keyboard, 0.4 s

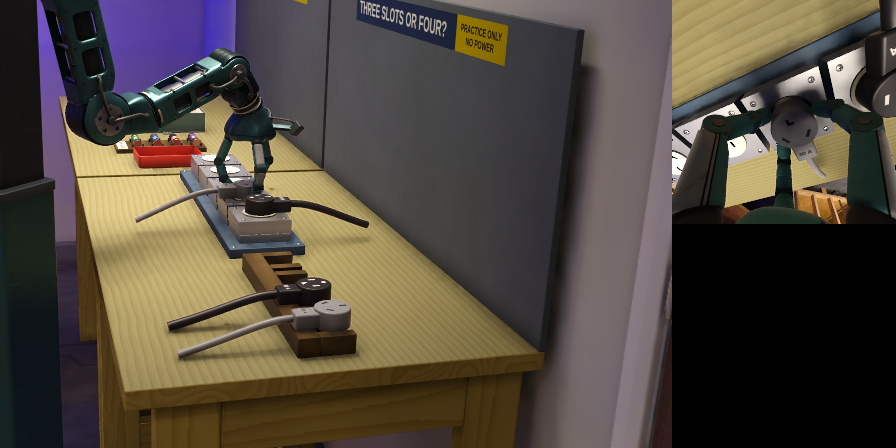R -149 485 1820, -2 100 -2, -58 -3 -81, 51, tips 0 -25 152, 39 22 152, -28 16 153. Base. Camera 568, 1 29 96, 100 -5 0

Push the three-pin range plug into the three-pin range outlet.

> d1 r30 s6 e2 z41 thumb 0 -19 1 index 10 6 0 middle -13 7 0
